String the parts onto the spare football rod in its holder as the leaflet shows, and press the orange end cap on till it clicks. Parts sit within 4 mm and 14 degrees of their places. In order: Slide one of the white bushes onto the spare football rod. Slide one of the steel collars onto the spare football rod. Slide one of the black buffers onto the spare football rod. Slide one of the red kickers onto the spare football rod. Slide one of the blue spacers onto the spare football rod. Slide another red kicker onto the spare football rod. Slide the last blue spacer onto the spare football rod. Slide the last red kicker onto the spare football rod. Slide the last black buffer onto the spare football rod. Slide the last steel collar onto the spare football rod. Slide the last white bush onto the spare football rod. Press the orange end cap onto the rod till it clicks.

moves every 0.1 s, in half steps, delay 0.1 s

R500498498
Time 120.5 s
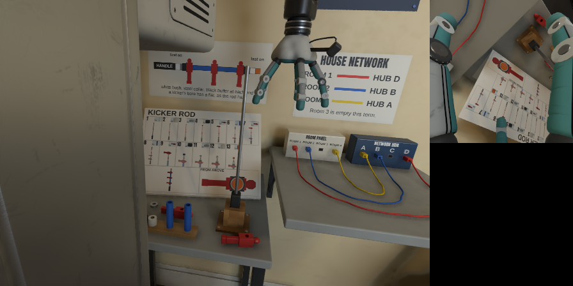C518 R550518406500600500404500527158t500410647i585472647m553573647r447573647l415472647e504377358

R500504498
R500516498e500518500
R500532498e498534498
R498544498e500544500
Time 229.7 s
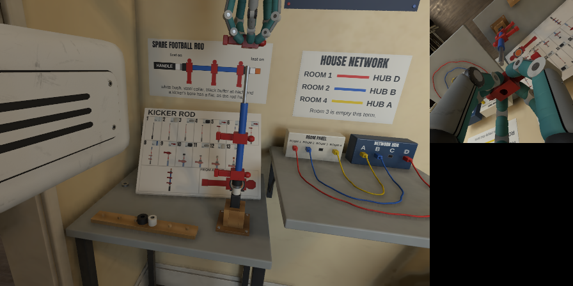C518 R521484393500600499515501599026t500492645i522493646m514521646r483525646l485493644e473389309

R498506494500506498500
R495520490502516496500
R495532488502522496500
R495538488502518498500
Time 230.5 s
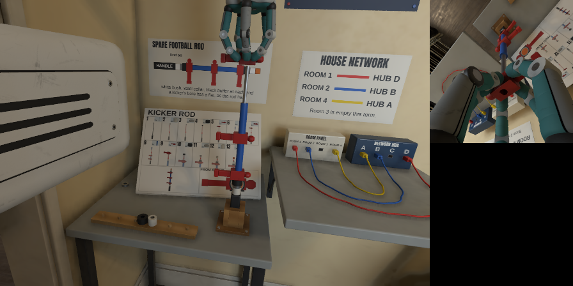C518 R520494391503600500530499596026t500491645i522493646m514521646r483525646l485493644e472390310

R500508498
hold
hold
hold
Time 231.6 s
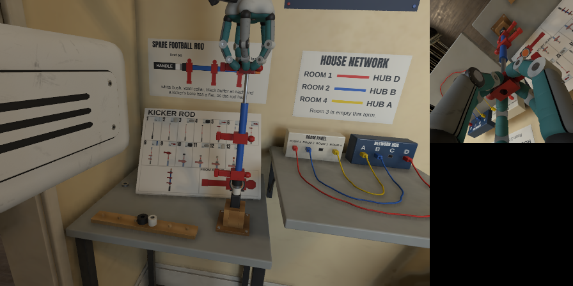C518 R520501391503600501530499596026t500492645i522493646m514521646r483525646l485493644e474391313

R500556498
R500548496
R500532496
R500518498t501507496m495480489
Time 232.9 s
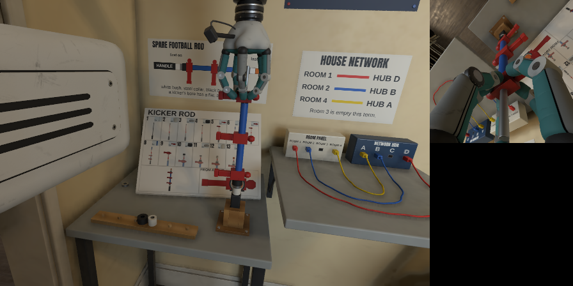C518 R520514391503600500530499596030t500490645i523492646m515522646r483527647l485492645e476394317

R500480498t500499500i501500500m500500499r499500500
R500468498t500497499i503500499m502502499r498501499l496500500
R500454496t500490500i508499500m505505500r495505500l491499501
R500442496t500483500i513497500m508509500r492508499l484498501
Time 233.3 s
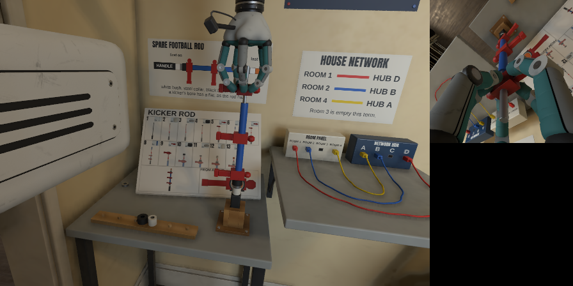C518 R520508391503600501529498596035t500487645i526491645m517524646r481528646l481492645e475392314

R502424498t500480502i513496501m508510501r492509501l485497502
R500414498t500484501r494507500l489497501
R488430495500504502500i504498501l495499501
R469458494500508504500i501500500m501501500r500501500
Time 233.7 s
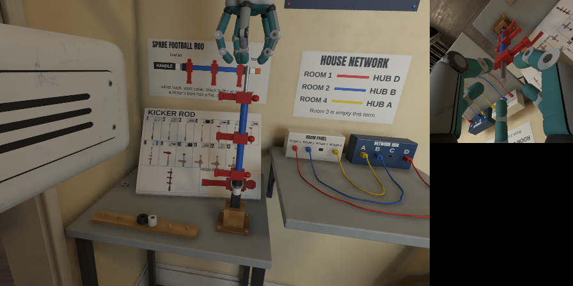C518 R519491391503600501531498595064t500466646i538488646m524534646r473537647l467489646e471389308

R441486493500514506500i499500500m500499500r501499500
R417508489501518508500i498501500m499498500r502498500
R413536487501516508500i497501500m498498500r502497500
R421562488500514506500i497501500m498497500r502497500
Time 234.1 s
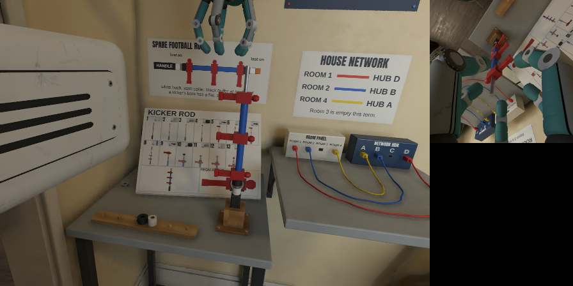C518 R500495389498600501543500590062t500465646i536488646m523532646r475535647l466489646e466387304

R431580493500510506500i497501500r502497500
R439586495500508504500m498497500
R445590494500506504500r501497500
R447592494r502497500
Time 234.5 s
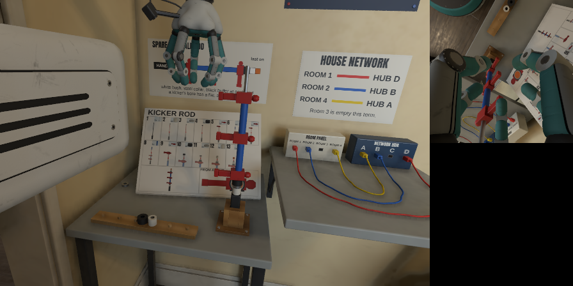C518 R488513388495600501548501588058t500465646i534489646m522529646r477533646l466489646e465388310

R451594494500502502500m499499500
R453594494500504502500r502498500
R455596493r502498500
R458596495502502502500
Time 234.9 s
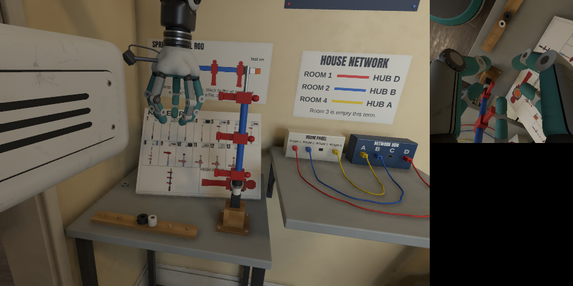C518 R477534388494600501550502587055t500465646i534489646m521529646r479530646l466489646e465394323

R458596495
R457596493502502502500
R457596493
R458596495
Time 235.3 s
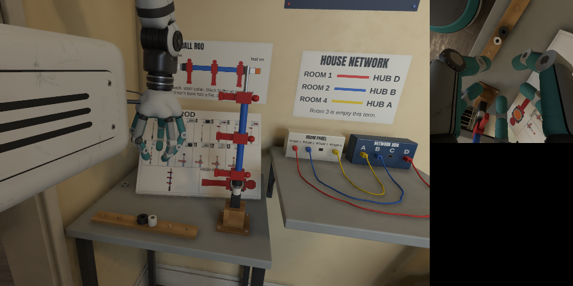C518 R467557387493600501551502586054t500465646i534489646m521528646r479529646l466489646e464405337

R459594495500502500500
R463590493
R471570494
R482546495502500502500
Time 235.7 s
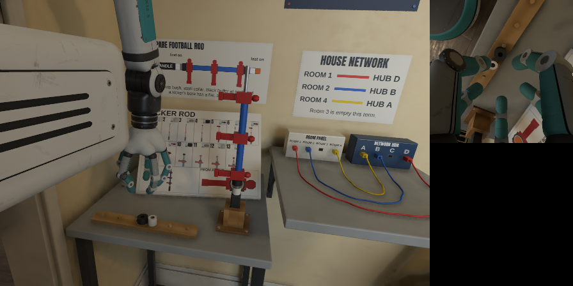C518 R459576386494600501552503586054t500465646i534489646m521528646r479529646l466489646e460418350

R494522496
hold
hold
hold
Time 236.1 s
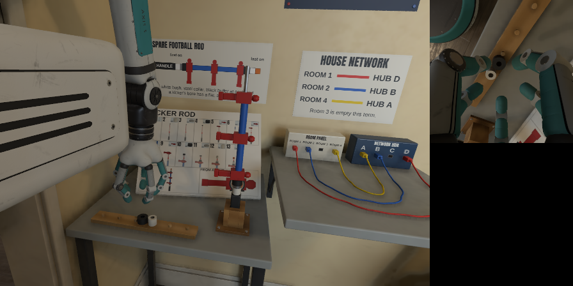C518 R458579386493600501552502586054t500465646i534489646m521528646r479529646l466489646e460421352

R500516498
R500534498
R500550500
R502556500
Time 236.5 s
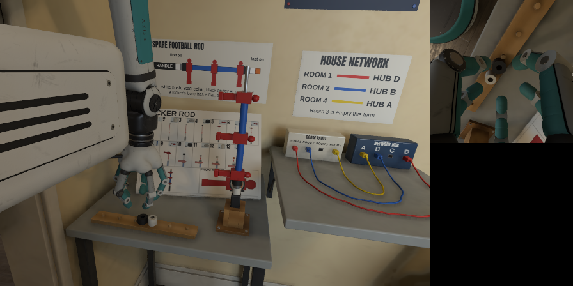C518 R457587386493600501552503586054t500465646i534489646m521528646r479529646l466489646e460427355

R502548498
R502534496
R502526498
R502520498
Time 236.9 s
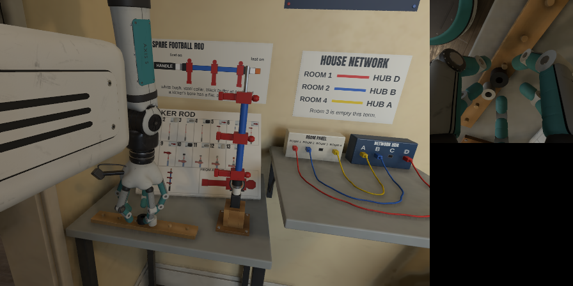C518 R458596386493600501552503586054t500465646i534489646m521528646r479529646l466489646e460435359

R500510498
hold
hold
R502498498
Rt500501500i499500500m499499500r500499500l501500500
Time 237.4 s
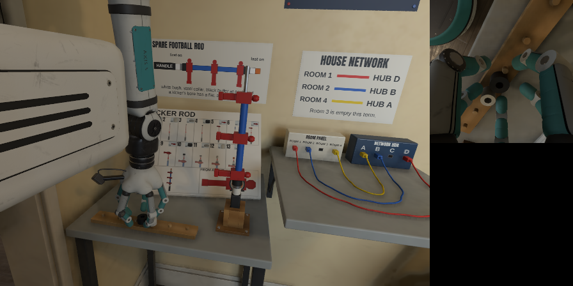C518 R458597386493600501552502586054t500465646i534489646m521528646r479529646l466489646e460436360

Rt500504500i496501500m497496500r502496500l504501500
hold
Rt500504500i496501500m497496500r503496500l504501500
Rt500504500i496501500m497496500r503496500l505501500
Rt500504500i496501500m497496500r503496500l504501500
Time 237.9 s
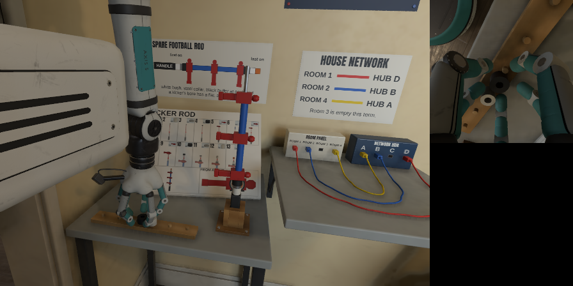C518 R458597386493600501552502586044t500470646i529490646m517524646r482524646l471490646e460436360

Rt500504500i496502500m497496500r503496500l504502500
Rt500504500i496502500m497496500r503496500l505502500
Rt500504500i496502500m497496500r503496500
Rt500504500i495501500m497496500r503496500l505501500
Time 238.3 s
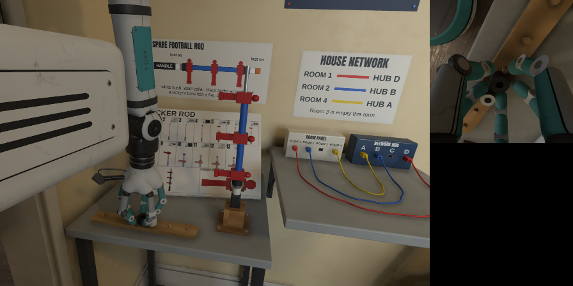C518 R458597386493600501552502586033t500475646i525492647m514520647r485520647l476492647e460436360

Rt500504500i495501500m497496500r503496500l505501500
Rt500504500i495501500m497496500r501500500l505502500
Rt500504500i495502500m497496500l500501500
Rt500504501i495502500m497496500r499501500l499500500
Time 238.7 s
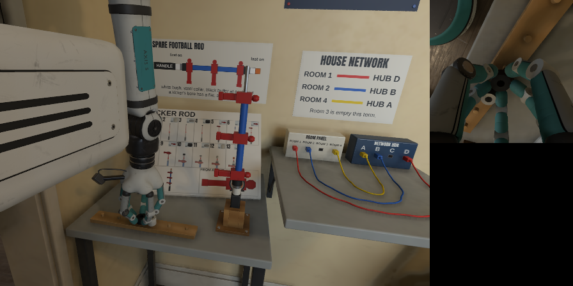C518 R458597386493600501552502586025t500480646i520493647m512516647r487518647l479493647e460436360

Rt500504501i495502500m500500499
Rt500499500i495502500m500500499
Rt500503498i497501498m497495497r502497498l504502498
Rt500507496i492502495m493489495r506492495l510503495
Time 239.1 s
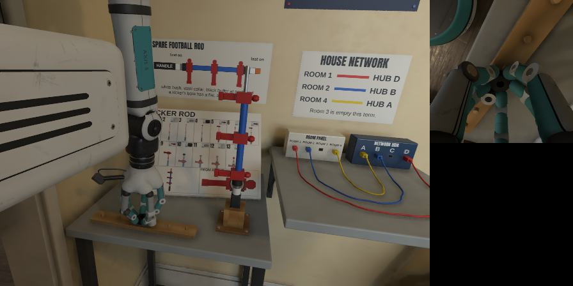C518 R458597386493600501552502586025t500481647i516495647m511516647r486519647l478493647e460436360

Rt500511495i487504492m490486493r509488493l515505493
Rt500508496i490503494m492490494r507491495l512504494
R502494498i491503495l511504495
R502480498
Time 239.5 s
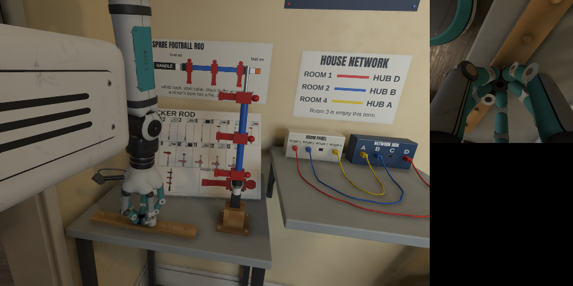C518 R458597386493600501552502586022t500482646i515495646m511514647r487518646l480493646e460436360

R502460498
R506434500
R512414503
R521404506t500508496m491490493r506491495
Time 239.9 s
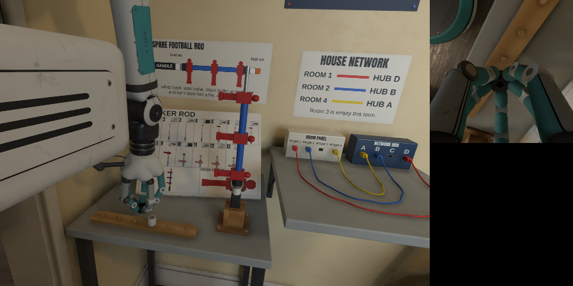C518 R459584387493600502552502586022t500482646i515495646m510514647r487518646l479493646e461424354

R527402508t500509495i489504494m490489492r507489494l513505493
R529400510t500510495i488504493m489487491r508488493l514505493
R531400508t500511494i487504492m489487490r509488493l515505492
R535402507i488504493
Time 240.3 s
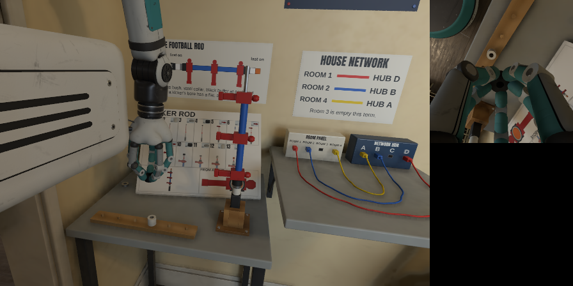C518 R465561389493600502552502586021t500483646i515495646m510514647r487517646l480493646e463408341

R541404507
R545404507l515506492
R547406506
R549408506
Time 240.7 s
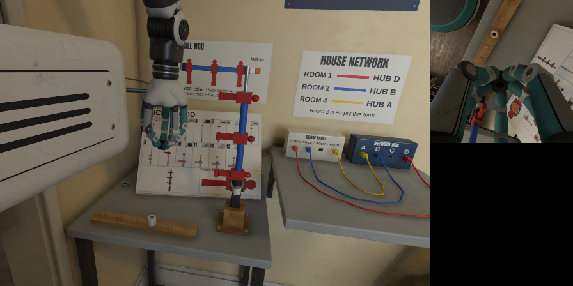C518 R474540391493600502552502586021t500483646i515496646m510513646r487517646l480493646e465398328

R551408506
R553408506
R554410504
R556410504
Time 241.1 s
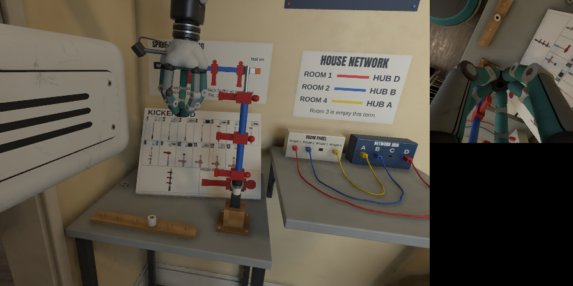C518 R486520392493600502552502586021t500483646i515496646m510513646r487517646l480493646e467392317

R556412504
R560414503
R564418503
R570422502i489503494m488486490
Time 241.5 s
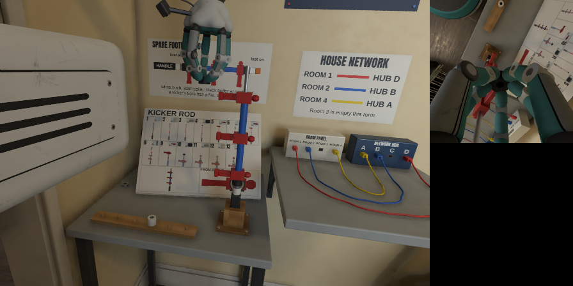C518 R499501394493600502552502586021t500483646i515496646m510514646r487517646l480493646e468389310

R576430500
R584442499
R584456497
R570474496
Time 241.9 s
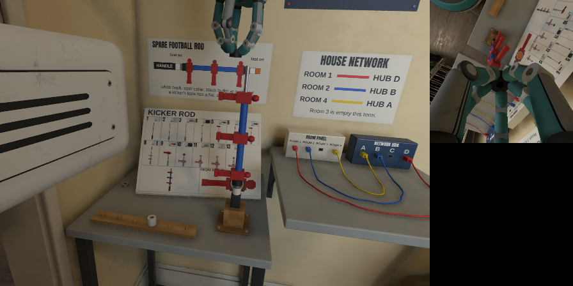C518 R517488394493600502552503586021t500483646i515495646m510513646r487517646l480493646e473390310

R550490496t500509495i491502495m489488491r507490494l513505493
R524498496t500508496i493501496m490489492r507491495l511505494
Ri494501497m490490493r506492496l510505495
R500498498
